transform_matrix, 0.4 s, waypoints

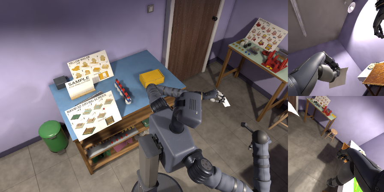R 497 -202 1287, 0 0 -100, 98 18 0, 80, tips 15 -1 125, 21 95 126, 4 94 125, -13 95 122, -28 95 107. L 546 158 1274, 73 -50 -47, -39 27 -88, 0, tips 15 -40 123, 21 -51 125, 5 -52 124, -12 -49 121, -28 -49 109. Base. Camera -366 -501 2397, 27 62 -74, 91 -41 0
right matrix: -0.176 0.984 0.004 0.497 0.984 0.176 0.001 -0.202 0.000 0.004 -1.000 1.287; gripper: 0.080; thumb: 0.015 -0.001 0.125; index: 0.021 0.095 0.126; middle: 0.004 0.094 0.125; ring: -0.013 0.095 0.122; little: -0.028 0.095 0.107
left matrix: -0.564 -0.388 0.730 0.546 -0.826 0.267 -0.496 0.158 -0.003 -0.882 -0.471 1.274; gripper: 0.000; thumb: 0.015 -0.040 0.123; index: 0.021 -0.051 0.125; middle: 0.005 -0.052 0.124; ring: -0.012 -0.049 0.121; little: -0.028 -0.049 0.109
base: 0.000 0.000 0.000

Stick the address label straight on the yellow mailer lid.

right matrix: -0.176 0.984 0.003 0.498 0.984 0.176 0.000 -0.200 -0.001 0.003 -1.000 1.286
left matrix: -0.564 -0.388 0.729 0.547 -0.826 0.266 -0.497 0.160 -0.001 -0.882 -0.471 1.273; thumb: 0.018 -0.050 0.120; index: 0.021 -0.044 0.122; middle: 0.005 -0.049 0.123
base: 0.083 0.008 0.212
